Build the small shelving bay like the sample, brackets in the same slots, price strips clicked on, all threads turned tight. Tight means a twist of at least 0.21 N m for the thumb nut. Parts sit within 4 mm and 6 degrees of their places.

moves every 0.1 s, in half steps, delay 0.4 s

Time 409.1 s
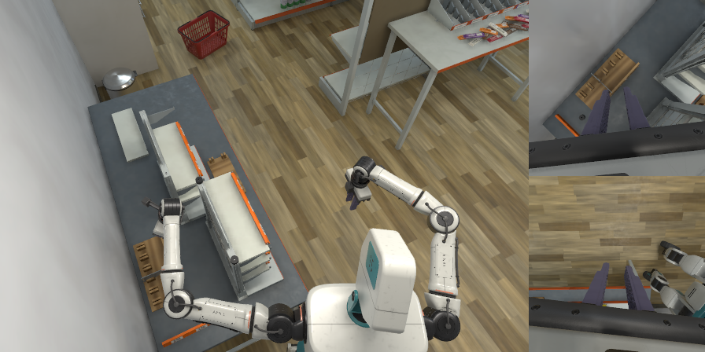C557 R584840435500600500528500404030e639774385 L395837403462592509522499598027e432795325

L463598475498468513500
L467598478498470513500e508520542
L471600478500472514500
L477602480501474513500
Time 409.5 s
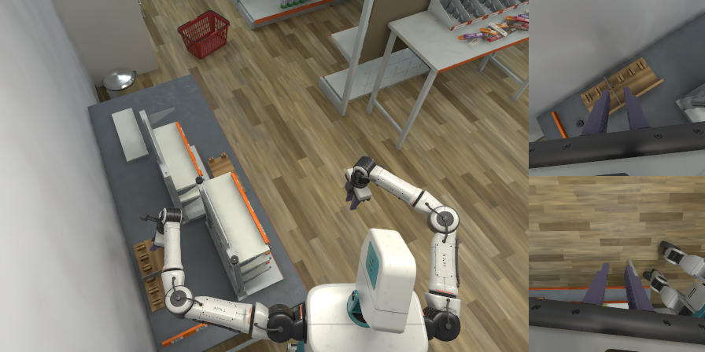C557 R584840435501600500528500404030e639774385 L383858397453588495495503600027e432796327

L483596486501480510500
L488586489500484507500
L493566493499490504500
L498546496501496503500
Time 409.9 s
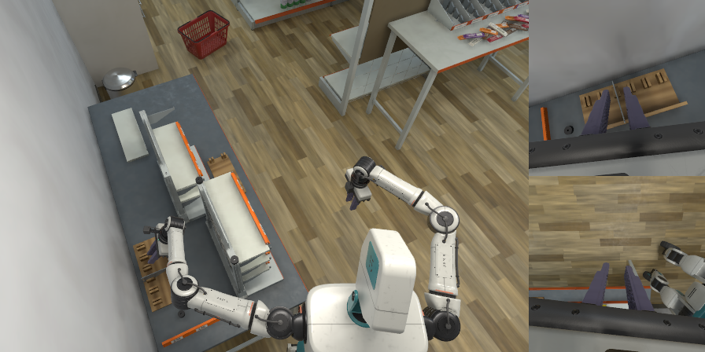C557 R584840435501600500528500404030e639774385 L376880392446582481471503596027e434800337

L500524500
hold
L500498500501500498500
L500498500
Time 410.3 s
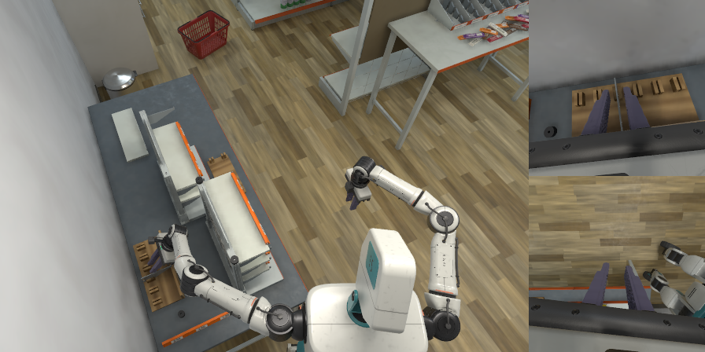C557 R584840435501600500528500404030e639774385 L373899389444579474459501591027e439809348

hold
L500504500
L501524498
L503544495
